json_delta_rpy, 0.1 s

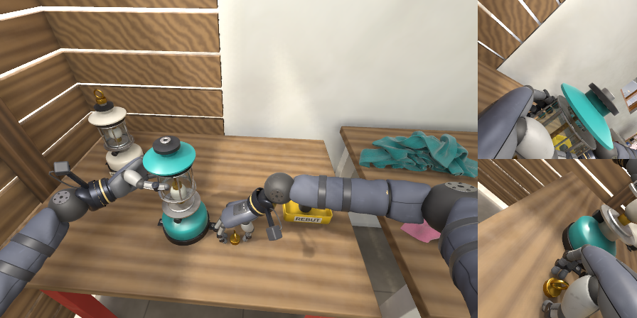R 473 -58 776, 0 0 -100, 19 98 0, 42, tips 15 18 124, 24 75 125, 6 75 125, -10 40 66, -21 39 59. L 550 87 983, -26 -97 -1, -96 26 -6, 73, tips 16 -3 124, 21 -91 126, 4 -90 126, -13 -89 122, -28 -92 108. Base. Head -9 41. Camera 134 -13 1368, 74 -12 -66, -16 -99 0

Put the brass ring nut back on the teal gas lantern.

{"left": {"position": {"x": -0.1, "y": 0.2, "z": -5.8}, "grip": 0.60}}
